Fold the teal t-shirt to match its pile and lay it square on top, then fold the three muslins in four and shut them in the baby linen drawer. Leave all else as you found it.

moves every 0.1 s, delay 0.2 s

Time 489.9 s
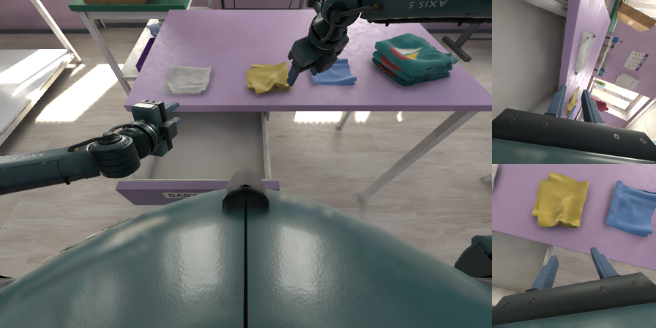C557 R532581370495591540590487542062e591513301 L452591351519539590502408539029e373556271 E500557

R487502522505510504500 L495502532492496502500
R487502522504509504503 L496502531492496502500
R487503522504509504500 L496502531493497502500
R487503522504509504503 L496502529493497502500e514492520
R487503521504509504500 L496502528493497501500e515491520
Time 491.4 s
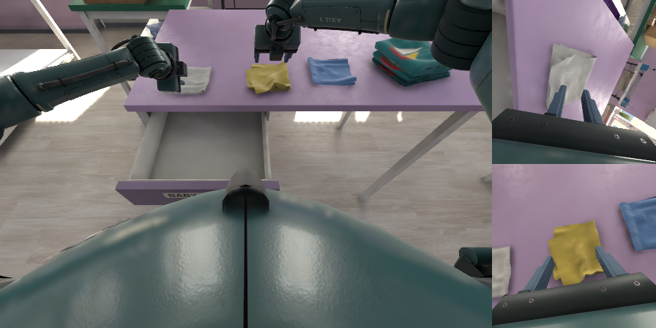C557 R514586399500582557600500500078e564524313 L447594391501568573500427568029e393550297 E500557

hold
hold
L500501506
L500502513500500501500
L501504517
L501506518
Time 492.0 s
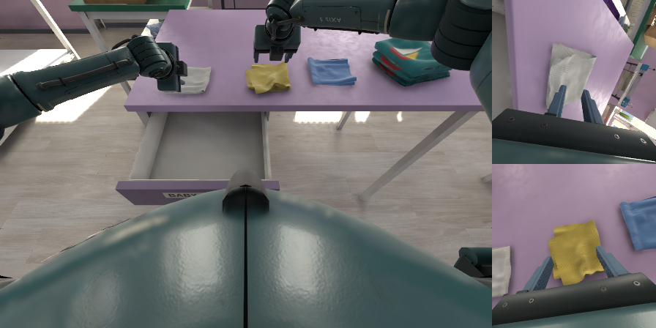C557 R514586399500582557600500501081e564524313 L447594391501568573500427568029e393550298 E500557

L501508516501499500500
L500509513
L500510509
L500509505
L500506502
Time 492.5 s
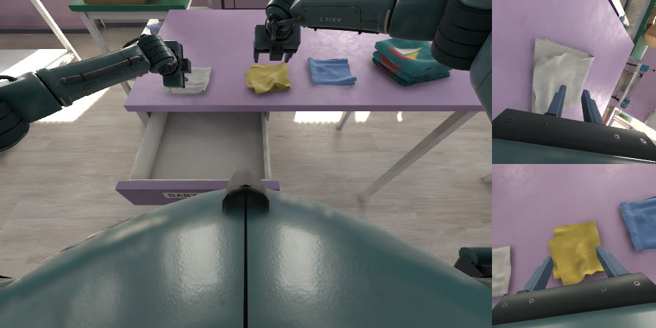C557 R514586399500582557600500501081e564524313 L447597400500567574500426567029e400551301 E500557

hold
hold
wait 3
L500501500
hold
L500502500
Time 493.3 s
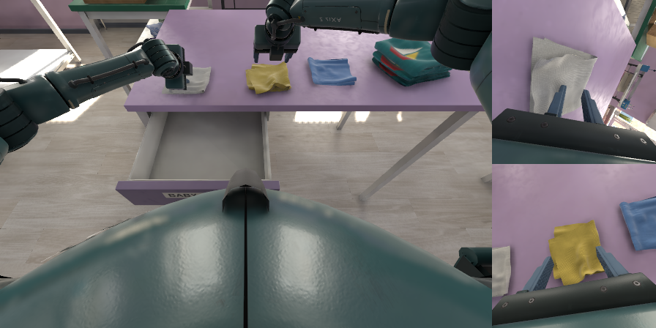C557 R514586399499582557600500501081e564524313 L447600402500567574500426567029e401552302 E500557

L500503500
L500503500
L500502500
L500503500
L500504500
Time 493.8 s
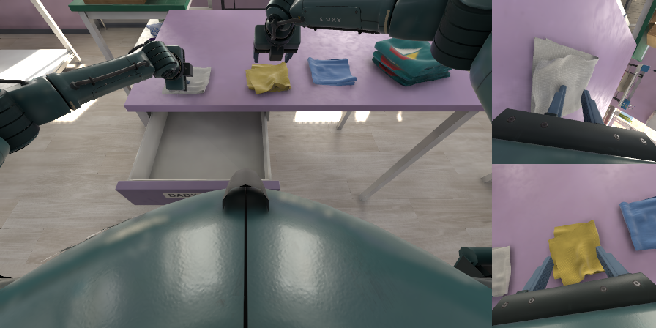C557 R514586399499582557600500501081e564524313 L447601402500567574500426567029e401553302 E500557

L500500500
hold
hold
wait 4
L500500498
L499501496
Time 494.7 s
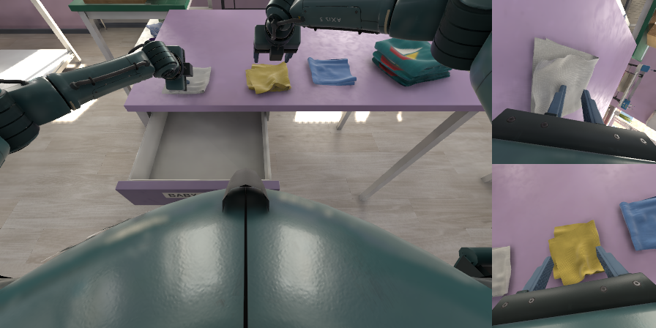C557 R514586399499582557600500501081e564524313 L447601402500567574500426567029e401553302 E500557

L499501494
L499500491
L498501488
L498501487
L498501485
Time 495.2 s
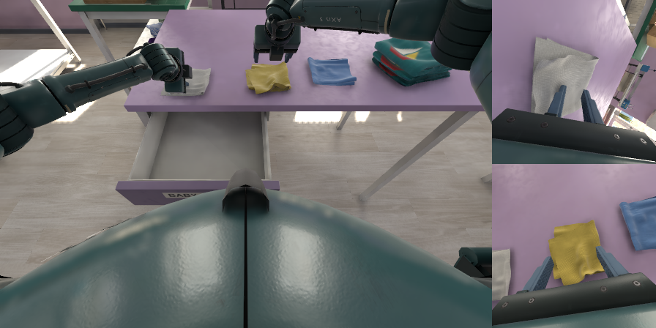C557 R514586399499582557600500501081e564524313 L447601399500567574500426567029e399553301 E500557

L498501484
L498501484
L498501484500500500500
L498501484
L498501484
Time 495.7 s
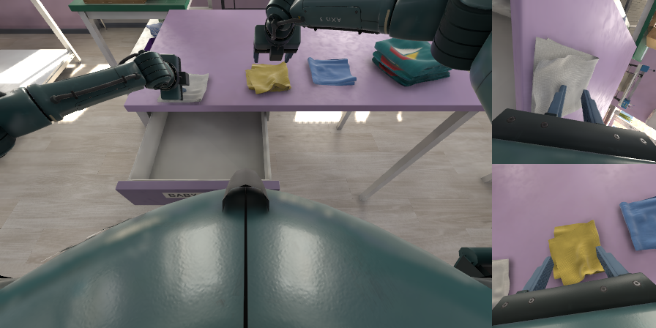C557 R514586399499582557600500501081e564524313 L446601391500567574500426567029e394554297 E500557

L498501485
L499501486
L499501488
L499501490
hold
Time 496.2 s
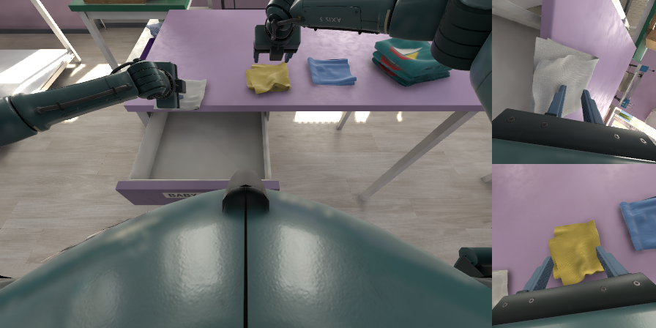C557 R514586399499582557600500501081e564524313 L445601383500567574500426567029e389554293 E500557

hold
L500501500
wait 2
L500494499501500500503
L500488497503500500500
L500487496504500500500
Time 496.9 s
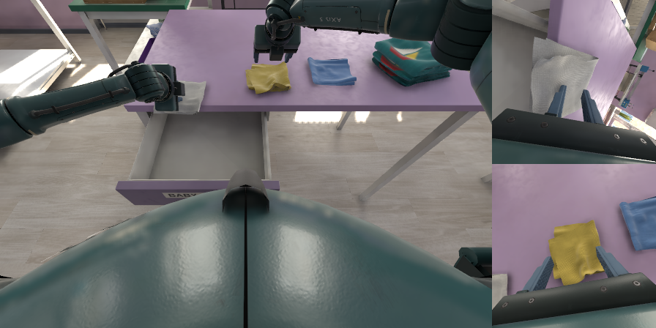C557 R514586399499582557600500501081e564524313 L445601381500567574500426567030e387554291 E500557

L500490494504500500500
L500493490505500500500
L500495486506500500505
L501496482506500500500
L501496479506500500500
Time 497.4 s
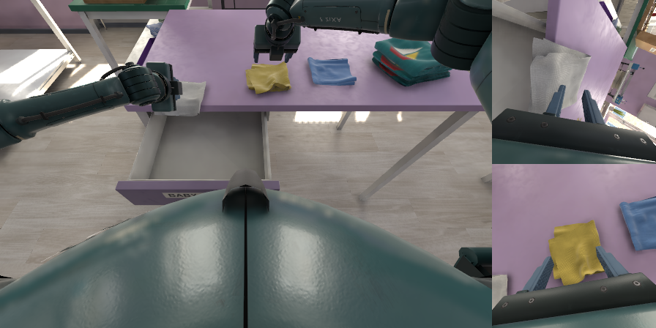C557 R514586399499582557600500501081e564524313 L445596378500562579500421562032e385554289 E500557

L500497478507500500500
L500498478507500500504
L500501480507500500500
L500503482507500500500
L500507484507500500500
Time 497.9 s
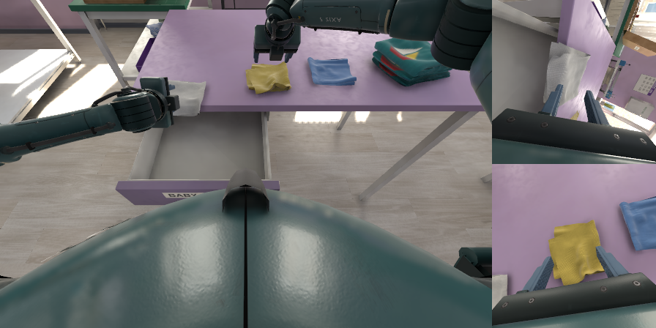C557 R514586399499582557600500501081e564524313 L445594366500551586500414551041e380556282 E500557

L501511486507500500504
L500514490507500500500
L500515494506500500500
L499518497505500501500e503509498
L500519500504500501500
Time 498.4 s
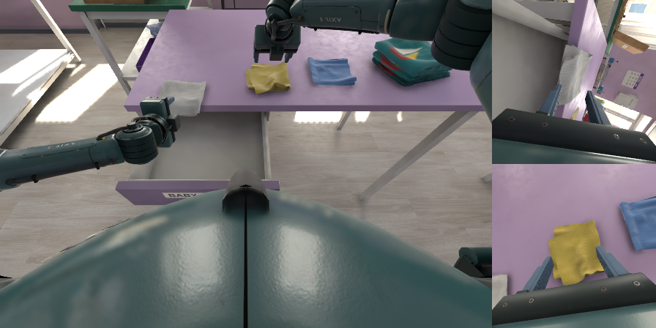C557 R514586399499582557600500501081e564524313 L445599359500540592500408540045e378561276 E500557

L500515503503500500500
L500509506502500500500
L500503511
L500502514
L500500511
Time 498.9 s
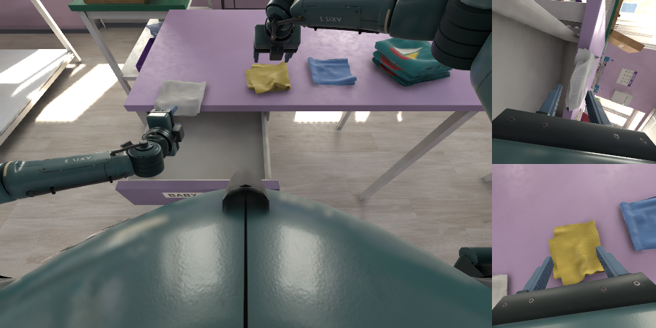C557 R514586399499582557600500501081e564524313 L445606360500534594500406534045e380565276 E500557

hold
hold
hold
L500503502500500499500
L500505504
L500505508
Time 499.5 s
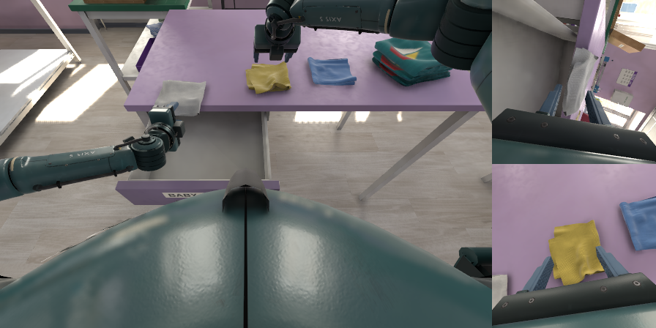C557 R514586399499582557600500501081e564524313 L445606364500534594500406534045e381565278 E500557

L500503511500500500495
L500501512
L500499510500500500485
L500497507
L500497504500500500480
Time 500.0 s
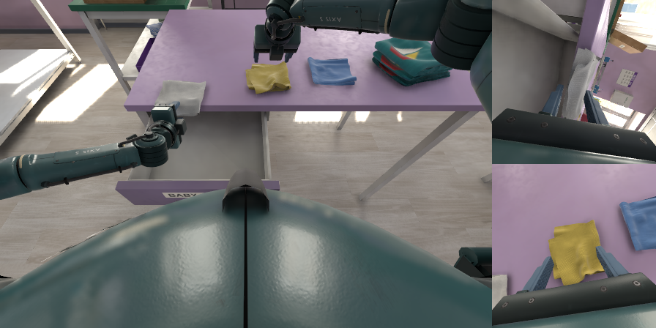C557 R514586399500582557600500501081e564524313 L445608368500534594500406534040e383566279 E500557

L500497502
L500497501
L500497500
hold
hold
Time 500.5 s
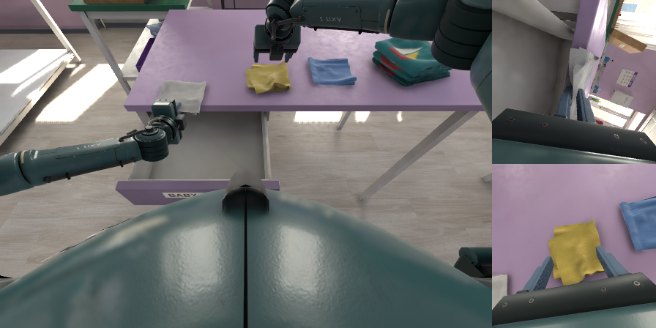C557 R514586399499582557600500501081e564524313 L445606370500534594500406534011e383566280 E500557

L500500500500500500494
L500500500500500500494
L500500500500500500495
hold
hold
